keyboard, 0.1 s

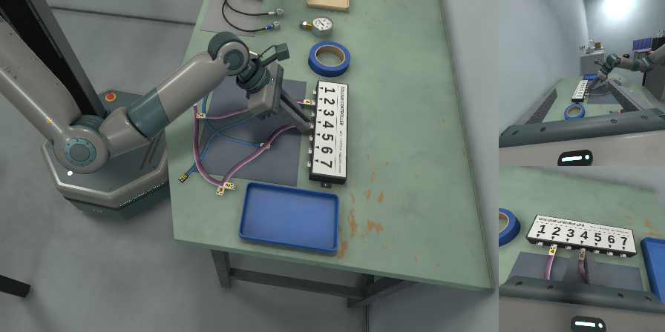R 143 673 494, 68 73 -11, -15 0 -99, 14. L 141 449 888, 8 15 -99, -100 3 -7, 128. Camera 1498, 2 87 49, 100 -2 0

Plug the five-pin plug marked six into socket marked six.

R> a2 r4 x13
